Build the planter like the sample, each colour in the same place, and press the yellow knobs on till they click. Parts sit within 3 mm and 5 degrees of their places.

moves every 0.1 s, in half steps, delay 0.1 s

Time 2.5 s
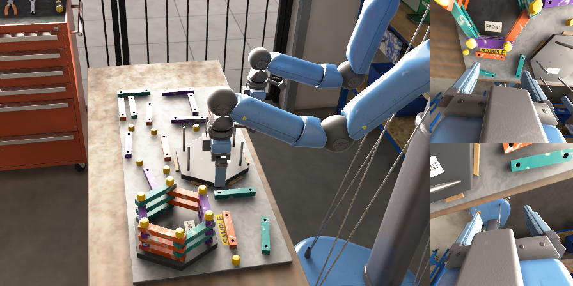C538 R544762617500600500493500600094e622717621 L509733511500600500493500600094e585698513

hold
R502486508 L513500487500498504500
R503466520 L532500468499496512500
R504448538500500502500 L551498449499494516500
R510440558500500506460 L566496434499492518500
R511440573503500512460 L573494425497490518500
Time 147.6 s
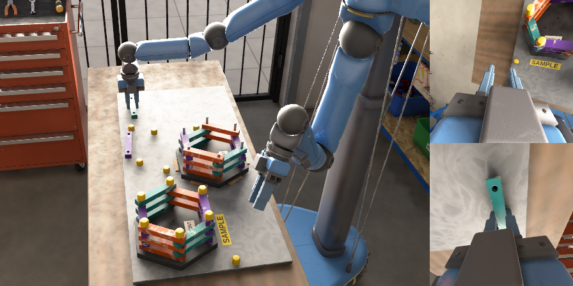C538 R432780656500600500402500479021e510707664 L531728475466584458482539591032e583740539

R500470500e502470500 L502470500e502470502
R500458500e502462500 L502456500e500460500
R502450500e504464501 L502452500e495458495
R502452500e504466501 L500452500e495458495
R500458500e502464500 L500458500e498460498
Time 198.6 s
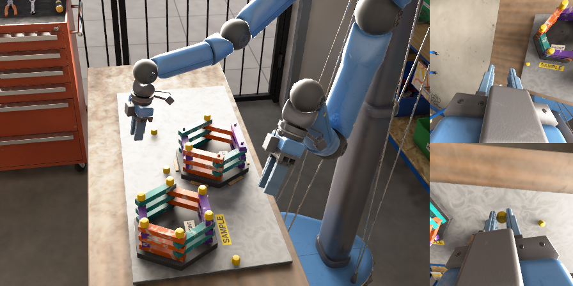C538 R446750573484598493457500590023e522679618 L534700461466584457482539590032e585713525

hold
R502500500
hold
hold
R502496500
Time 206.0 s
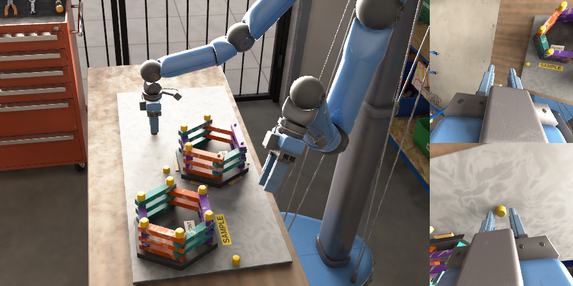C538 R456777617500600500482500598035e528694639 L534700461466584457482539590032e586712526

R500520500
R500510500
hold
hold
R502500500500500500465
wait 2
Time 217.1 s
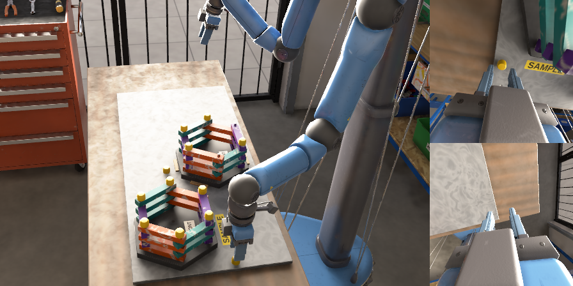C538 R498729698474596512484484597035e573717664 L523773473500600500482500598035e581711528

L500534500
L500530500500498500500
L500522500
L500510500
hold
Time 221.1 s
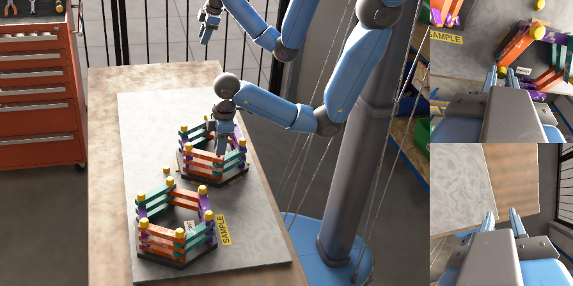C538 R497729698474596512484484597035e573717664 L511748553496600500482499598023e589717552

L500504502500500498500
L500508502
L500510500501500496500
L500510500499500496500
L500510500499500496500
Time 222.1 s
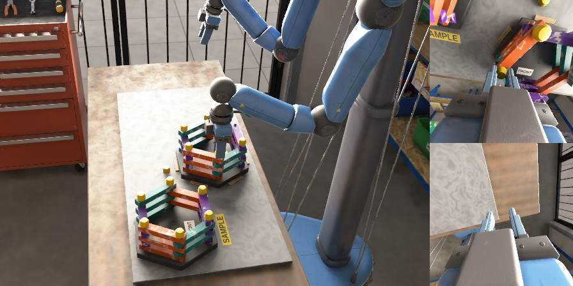C538 R497729698474596512484484597035e573717664 L511751553500600500482500598023e588716552

L500508500
L500516500
L500518500
L500524500
hold
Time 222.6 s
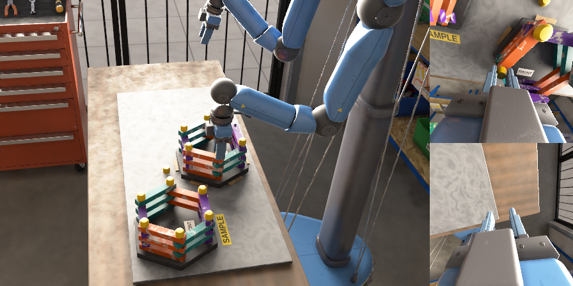C538 R498728698474596512484484597035e573717664 L511753553499600500482500598023e588716552

hold
L500514500
L500504500
L500500500
L500496500
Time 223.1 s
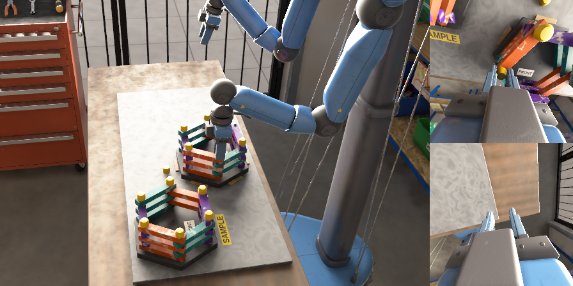C538 R497729698474596512484484597035e573717664 L511753553500600500482500598023e588716552

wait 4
L500498500500500500512
hold
hold
hold
L500500500
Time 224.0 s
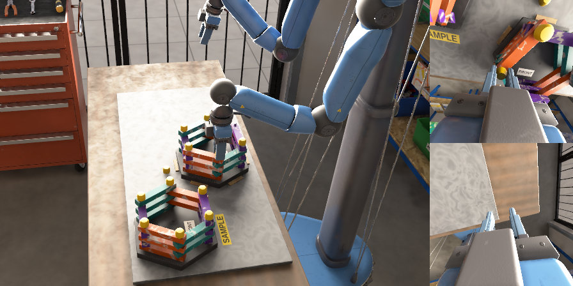C538 R497729698474596512484484597035e573717664 L511753553500600500482500598035e588716552

hold
L500496500
L502478500501500506500
L498456502499500514500
L477442506501500518500
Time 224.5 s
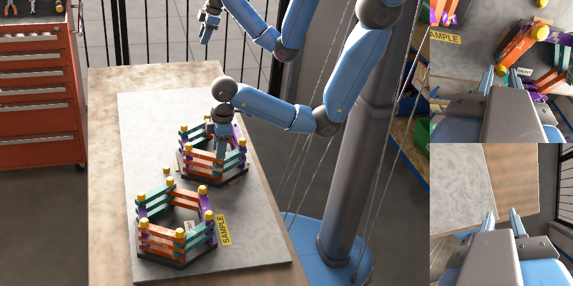C538 R497729698474596512484484597035e573717664 L511748553495600500482499598035e589717552

L451438513501500518500
L429456522
L414480525500500498500
L410500526501500486500
L412514525500500480500
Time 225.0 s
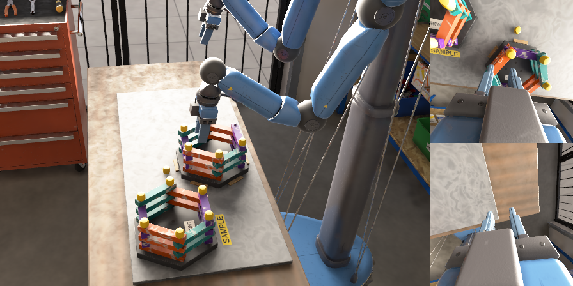C538 R498729698474596512484484597035e573717664 L491739559492600501482498598035e570711554

L420532524499500484500
L429548522499500492500
L440564518
L451576513
L466586510
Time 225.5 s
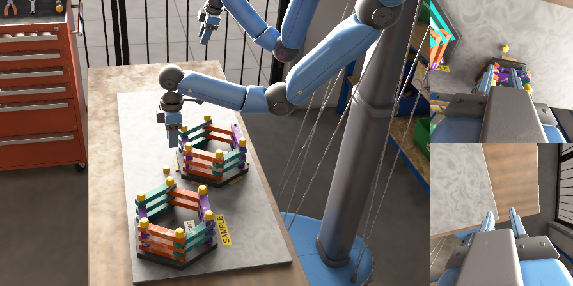C538 R497729698474596512484484597035e573717664 L472753564501600500482500598035e552700557

L479586506
L489570504
L498550502
L502526500
L502508498500500500500
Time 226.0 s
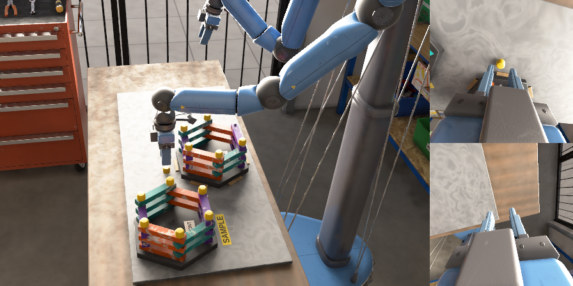C538 R497729698474596512484484597035e573717664 L469770565500600500482500598035e548697557

hold
hold
L502516500
L502530498
L502536498
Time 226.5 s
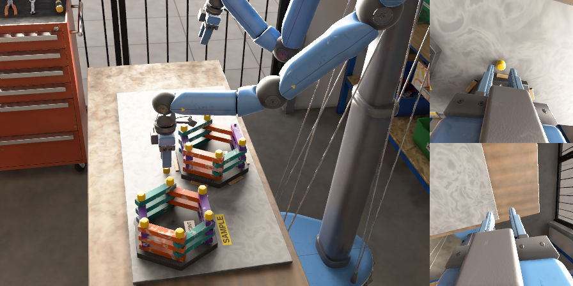C538 R497729698474596512484484597035e573717664 L470773565500600500482500598035e547696557

L500534500
L500528500
L500522500
L500512500
L500502500
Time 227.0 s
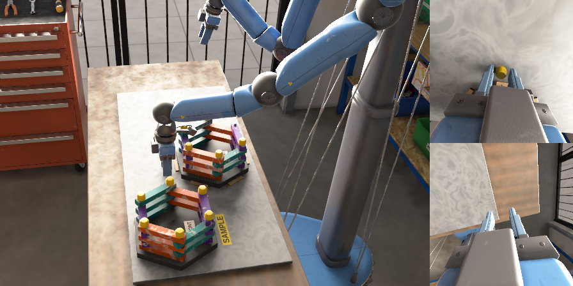C538 R497729698474596512484484597035e573717664 L470780565500600500482500598035e544693558

hold
L502498500500500500465
hold
L500500500
hold
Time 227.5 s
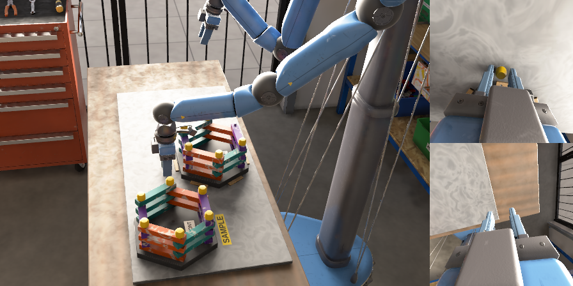C538 R497729698474596512484484597035e573717664 L470780565500600500482500598024e544693558

hold
hold
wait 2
L500472500
L502442500
L508420503
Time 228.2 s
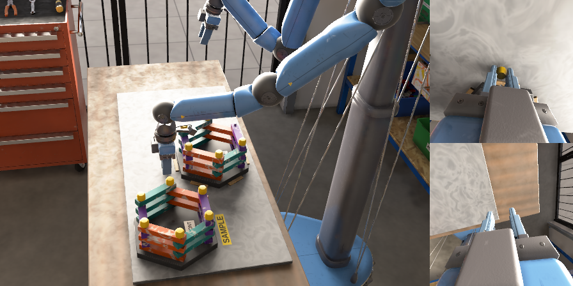C538 R497729698474596512484484597035e573717664 L469776565500600500482500598023e547696557

L513406506
L521400510
L528402513
L541408520
L552418526500500500500
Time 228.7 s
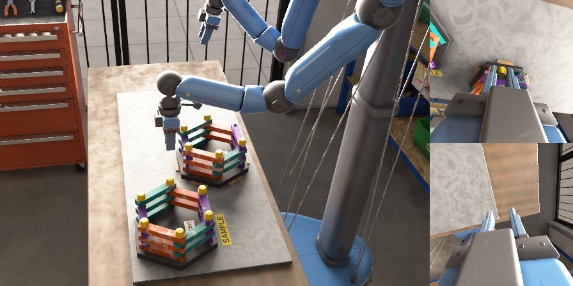C538 R497729698474596512484484597035e573717664 L475750568499600500482500598023e555702558

L563434532503500509500
L573450536503500515500
L582468541505500517500
L587482544507500518500
L591496545506500511500
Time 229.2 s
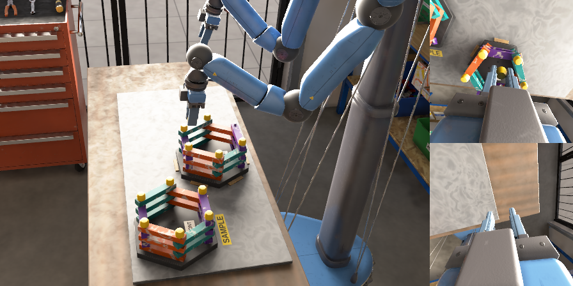C538 R497729698474596512484484597035e573717664 L494736577487599503482495598023e575712559

L591510547
L589524547503500496500
L587534544501500492500
L576538540500502490500
L559538531498502487500
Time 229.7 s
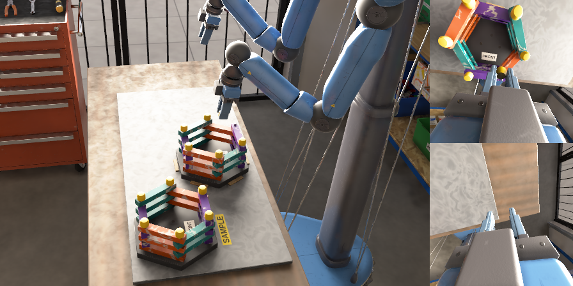C538 R497729698474596512484484597035e573717664 L518741590487599505482493598023e593717557

L539534519496500487500
L521528510496500489500
L508516503
hold
L500500500
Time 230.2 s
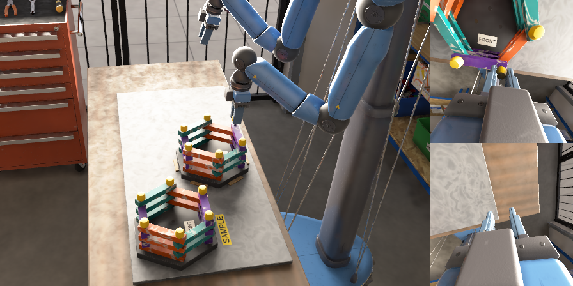C538 R497729698474596512484484597035e573717664 L526748594495600503482497598023e595717557

hold
hold
L502504500
L502508500498500498500
L500510500497500495500
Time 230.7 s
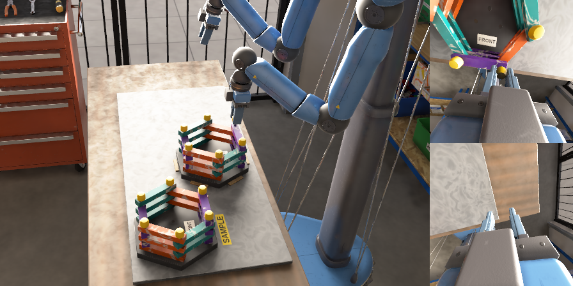C538 R498729698474596512484484597035e573717664 L526749594496600503482497598023e595717557

L500510500
L500510500499500496500
L500510500499500496500
hold
L500502500
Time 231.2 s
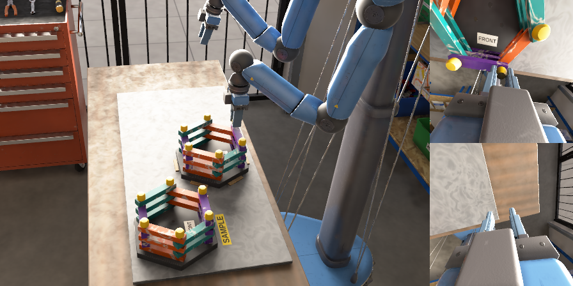C538 R497729698474596512484484597035e573717664 L526751594499600501482499598023e594717558

hold
hold
L500506500
L500516500498500498500
L500520500
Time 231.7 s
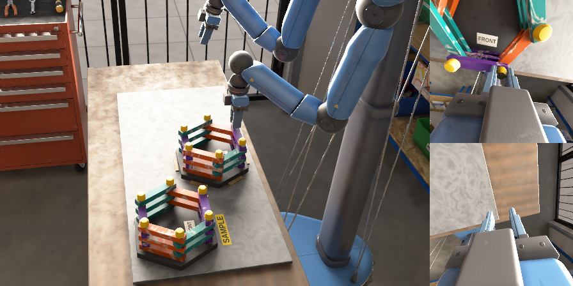C538 R498728698474596512484484597035e573717664 L526752594500600500482500598023e593717558

L500526500500500500500
L500526500
L500522500
L500512500
L500502500
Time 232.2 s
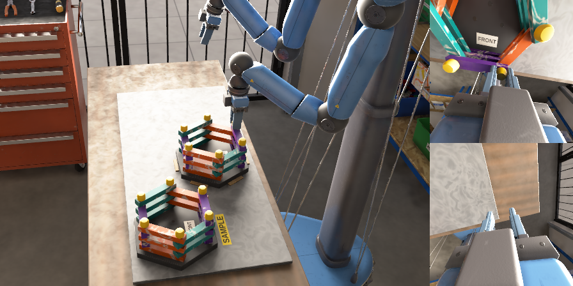C538 R498729698474596512484484597035e573717664 L526753594499600500482500598023e594717558

L500496500
L500492500
hold
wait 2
L500496500
L500498500500500500512
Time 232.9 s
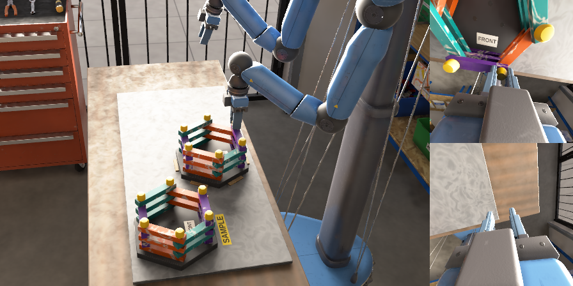C538 R497728698474596512484484597035e573717664 L526753594500600500482500598023e594717558

L500498500
hold
hold
L500498500502500500500
L502478500505500507500
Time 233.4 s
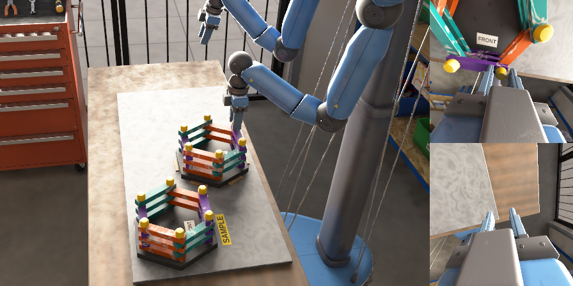C538 R497729698474596512484484597035e573717664 L526753594500600500482499598035e594717558

L503456494506500513500
L505446470507500518500
L506446444507500520500
L508456422505500517500
L511468408500500512500
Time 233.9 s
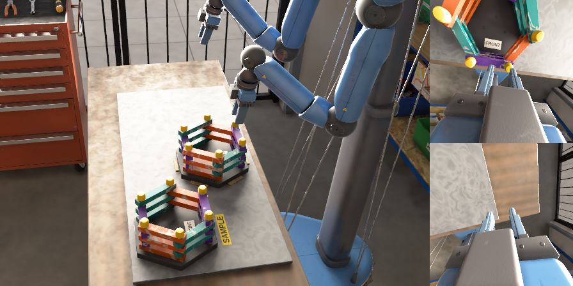C538 R498729698474596512484484597035e573717664 L527740583484598507483491598035e603718553

L510476402496498509500
L510480402494498509500
L510482402493500507500
L510484402491500506500
L510484398489498506500
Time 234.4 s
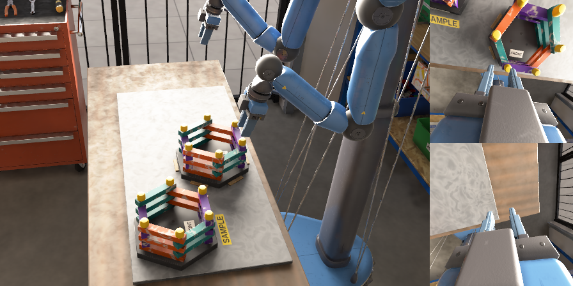C538 R497729698474596512484484597035e573717664 L530734556476597502483494598035e612718551

L510484398489498504500
L510488398489498502500
L508488398487498502500
L509488396486498501500
L511490396486498499500
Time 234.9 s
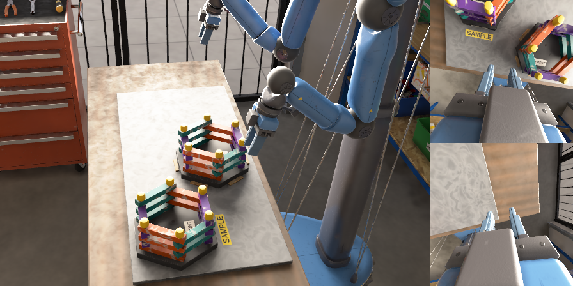C538 R497729698474596512484484597035e573717664 L533729528472596492482503598035e612718553

L511490396488498500500
L510492398488498498500
L509494396489498496500
L509494396489498496500
L510496398491498494500
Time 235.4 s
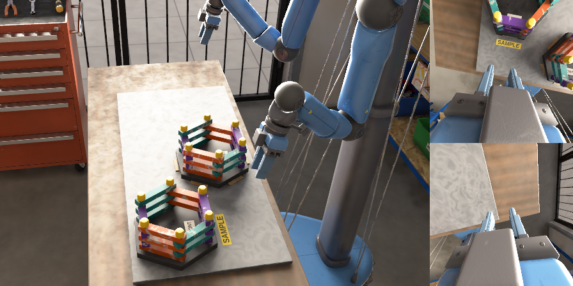C538 R498729698474596512484484597035e573717664 L536727500474595482481513597035e603718549

L510502402493498493500
L506508422497498493500
L505510448499498494500
L503506474
hold
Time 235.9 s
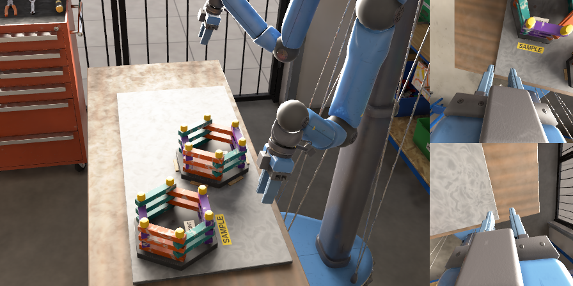C538 R497729698474596512484484597035e573717664 L538729482479596480480516597035e596717541

hold
hold
hold
hold
hold
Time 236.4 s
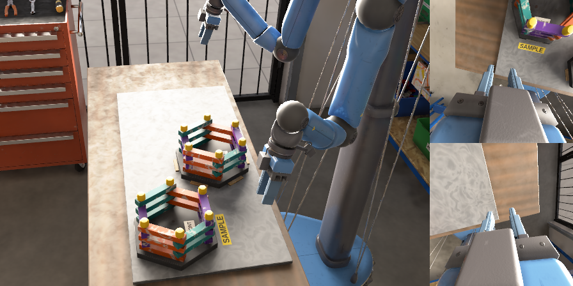C538 R497729698474596512484484597035e573717664 L537729482479596479480517597035e596717541

hold
hold
hold
hold
hold
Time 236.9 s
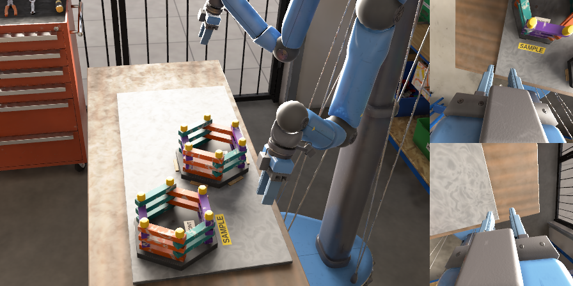C538 R497729698474596512484484597035e573717664 L537729482479596479480517597035e596717541

hold
hold
hold
hold
hold
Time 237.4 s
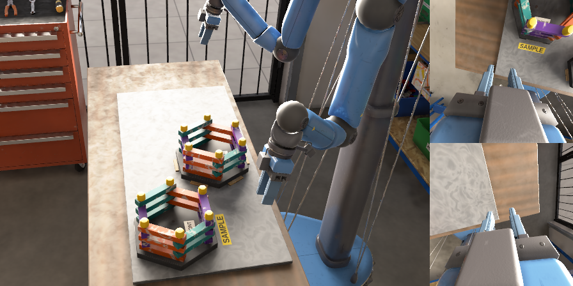C538 R497729698474596512484484597035e573717664 L537729482479596479480517597035e596717541

done
